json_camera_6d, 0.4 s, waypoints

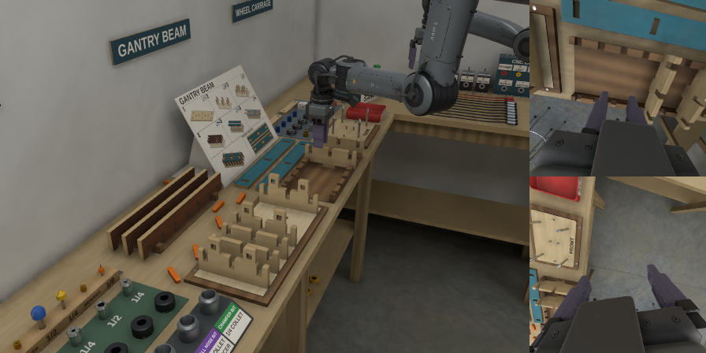R 559 -386 1665, 1 89 46, 100 -1 1, 94. L 167 -106 1440, 1 89 45, 41 -41 81, 32. Base. Camera 1551, -1 -89 -46
{"right": {"position": [0.559, -0.386, 1.665], "rotation": [-0.012, -0.458, 0.889, 1.000, -0.015, 0.006], "gripper": 0.094}, "left": {"position": [0.167, -0.106, 1.440], "rotation": [-0.912, -0.176, 0.370, 0.409, -0.414, 0.813], "gripper": 0.032}, "base": [0.000, 0.000, 0.000]}

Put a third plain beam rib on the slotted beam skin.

{"right": {"position": [0.559, -0.386, 1.665], "rotation": [-0.012, -0.458, 0.889, 1.000, -0.014, 0.006], "gripper": 0.094}, "left": {"position": [0.210, -0.132, 1.521], "rotation": [-0.911, -0.179, 0.373, 0.413, -0.421, 0.808], "gripper": 0.032}, "base": [0.000, 0.000, 0.000]}
